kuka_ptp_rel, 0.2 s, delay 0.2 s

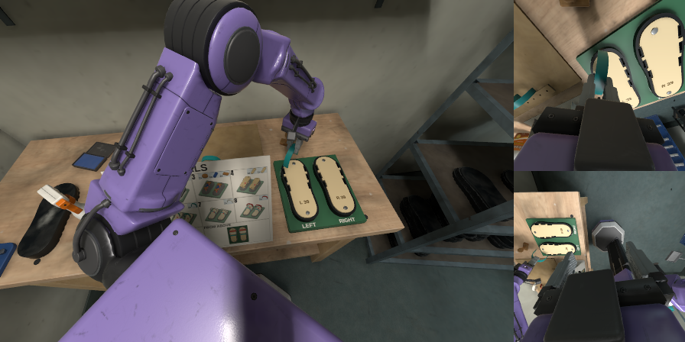R joints 156 50 57 97 80 136 -151, 420 -260 449, 0 0 -100, -62 -78 0, 94. L joints 136 -4 5 87 14 -57 22, 561 187 141, 0 0 -100, -1 -100 0, 19. Torso joints 825. Base. Head 34 55. Camera 110 40 649, 47 32 -82, 56 -83 0

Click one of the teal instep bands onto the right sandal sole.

L: PTP_REL {A1 -1.45, A2 -1.70, A3 3.02, A4 -3.10, A5 -1.18, A6 -1.79, A7 -3.41}
L: GRIP(0.0)
